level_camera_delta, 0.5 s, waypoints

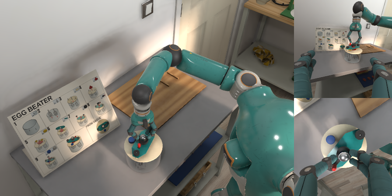R -18 1002 759, 0 100 -1, 95 0 32, 29, tips 0 -23 145, 12 23 147, -12 22 146. L 64 971 425, -49 7 87, 87 0 49, 126, tips 0 75 145, 12 -74 147, -12 -74 147. Base. Camera 1170, 0 72 70, 100 0 0

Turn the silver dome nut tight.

R502500498500375500501t500500500i500500500m500500500 L500500500
